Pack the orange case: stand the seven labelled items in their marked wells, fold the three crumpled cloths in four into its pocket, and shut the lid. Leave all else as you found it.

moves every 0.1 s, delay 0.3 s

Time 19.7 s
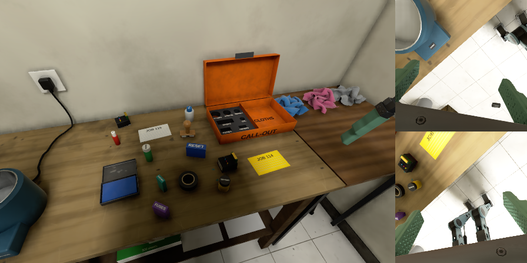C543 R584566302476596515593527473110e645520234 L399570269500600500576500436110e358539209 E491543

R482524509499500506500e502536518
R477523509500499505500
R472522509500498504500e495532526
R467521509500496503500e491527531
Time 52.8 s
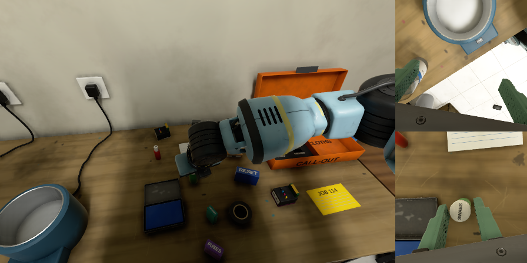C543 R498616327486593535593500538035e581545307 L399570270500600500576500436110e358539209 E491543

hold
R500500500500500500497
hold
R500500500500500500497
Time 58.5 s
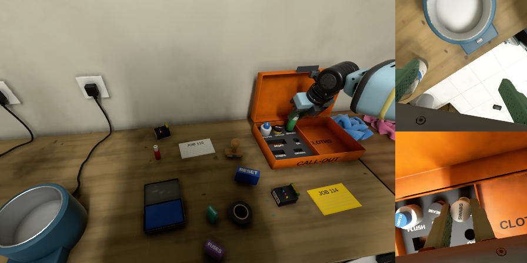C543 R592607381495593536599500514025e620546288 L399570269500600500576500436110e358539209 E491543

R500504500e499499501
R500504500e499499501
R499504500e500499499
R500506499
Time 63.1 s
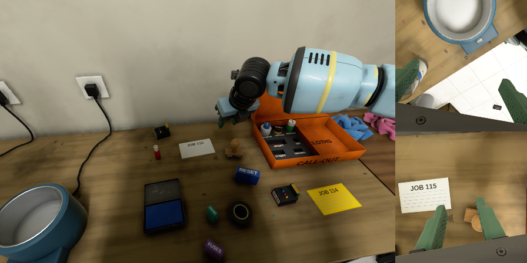C543 R523599361487593535593500535040e596538302 L399570269500600500576500436110e358539209 E491543

R455500490500496500500e465497506
R455500490500496500500
R455501489500495500500
R455500490501495500500
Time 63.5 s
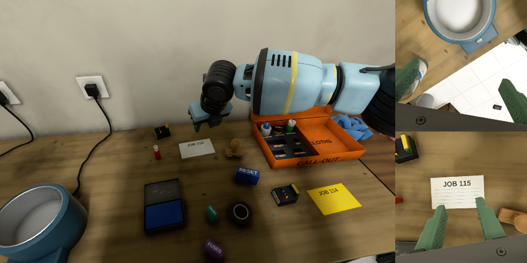C543 R503599357485593534591500541040e582538306 L399570269500600500576500436110e358539209 E491543

R455500490501496500500e463501499
R456502490500497501500e461502498
R464511493500497501500e468507497
R475520496
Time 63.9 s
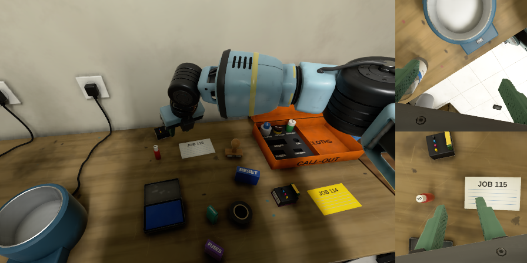C543 R483599352483593533588499547040e566539308 L399570269500600500576500436110e358539209 E491543

R485520499
R492516500
R497508500
hold
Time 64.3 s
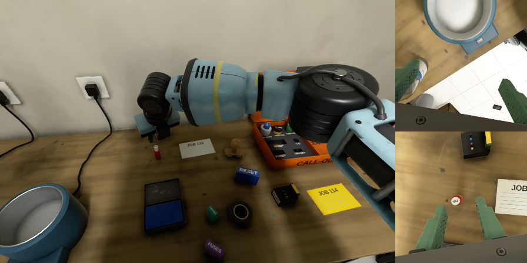C543 R468604349481593532586500550040e551542307 L399570269500600500576500436110e358539209 E491543

hold
R500500500
R500501500
R499505500500499499500
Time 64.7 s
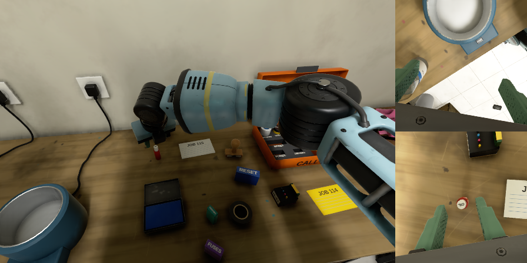C543 R465608349481593533586500550040e549545306 L399570269500600500576500436110e358539209 E491543

R499509500
R499514501
R499517502
R499515501
R499509501
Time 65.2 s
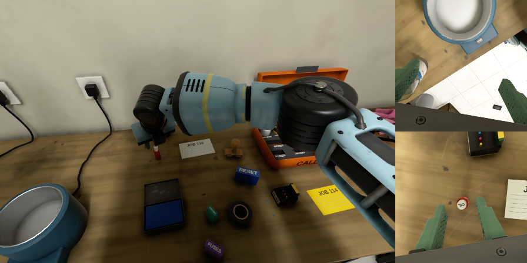C543 R465610349482593532586499551040e548546306 L399570269500600500576500436110e358539209 E491543

hold
R500501500
hold
hold
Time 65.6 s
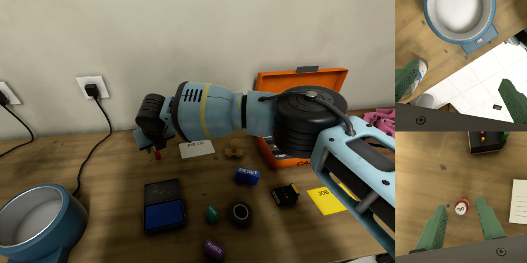C543 R465616349482593532586499551040e547550306 L399570269500600500576500436110e358539209 E491543

R500500500500500500497
hold
R500500500500500500497
hold
R500500500500500500497
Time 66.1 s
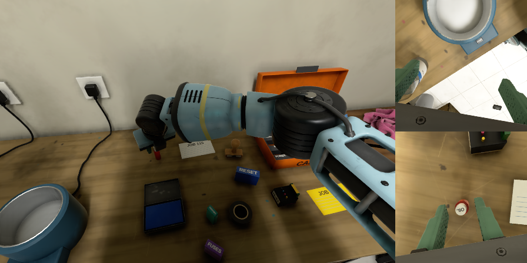C543 R465616350481593532586499551037e547550306 L399570269500600500576500436110e358539209 E491543

hold
R500500500500500500497
hold
R500500500500500500497
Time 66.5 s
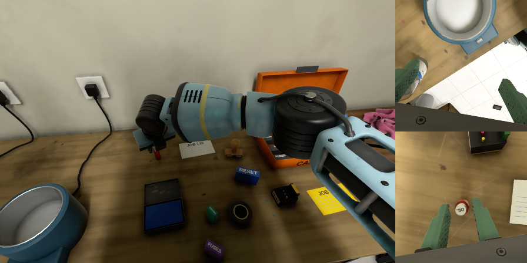C543 R465616350481593532586499551031e547550306 L399570269500600500576500436110e358539209 E491543

hold
R500500500500500500497
hold
R500500500500500500497
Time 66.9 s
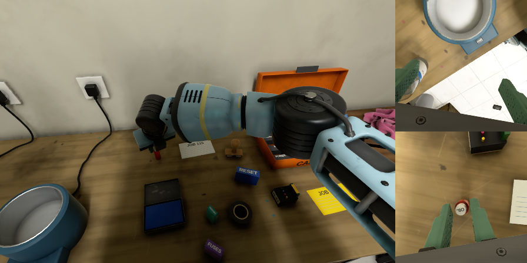C543 R465616350481593532586499551025e547550306 L399570269500600500576500436110e358539209 E491543

hold
R500500500500500500497
hold
R500500500500500500497
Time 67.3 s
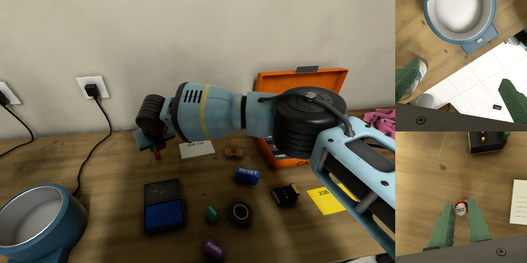C543 R465616350481593532586499551019e547550306 L399570269500600500576500436110e358539209 E491543

hold
R500500500500500500497
hold
hold
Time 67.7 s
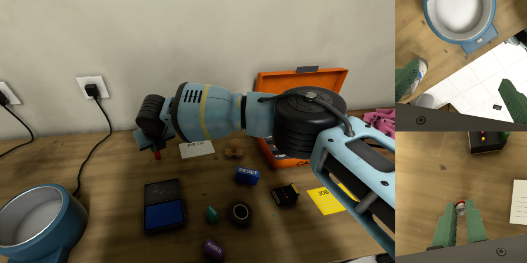C543 R465616350481593532586499551013e547550306 L399570269500600500576500436110e358539209 E491543

hold
R501490500
R502478500
R503467500e508479501
R505461500e508475501
R508458501e510476501
R512460502500501500500e515478500
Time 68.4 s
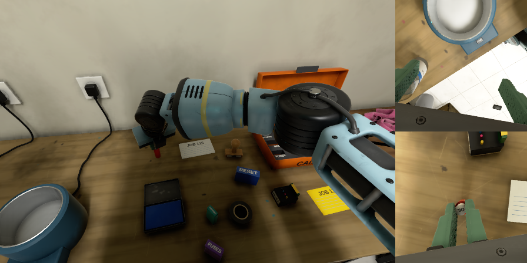C543 R465611349481593532586499551013e548548306 L399570269500600500576500436110e358539209 E491543

R524471503500503500500e523484502
R536484504499503500500e533490503
R543495505499503500500e539494502
R544497505500504500500e540496500
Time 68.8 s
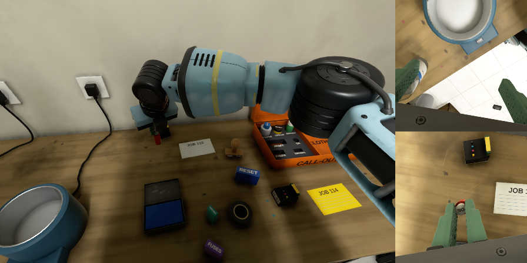C543 R469594350482593533586499551013e553538307 L399570269500600500576500436110e358539209 E491543

R545501504500504500500e541498498
R545502505500504500500e538500497
R544500506500504500500e539499494
R544501505499504500500e536500493
